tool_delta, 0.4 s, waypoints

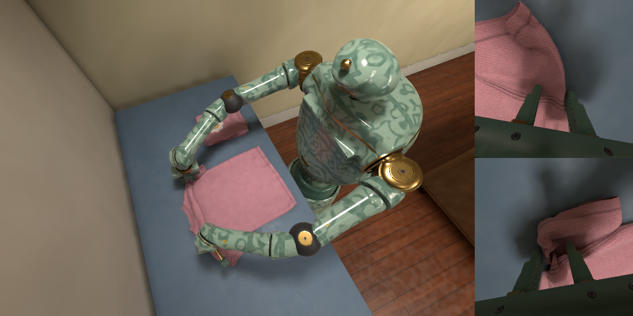R -246 943 378, -10 99 -5, 92 11 38, 36. L -122 947 92, -9 99 -5, -92 -10 -39, 36. Base. Camera 971, -2 89 46, 100 2 0

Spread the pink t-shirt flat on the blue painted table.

R521502409509500500500 L521499410491500500500 B500500500
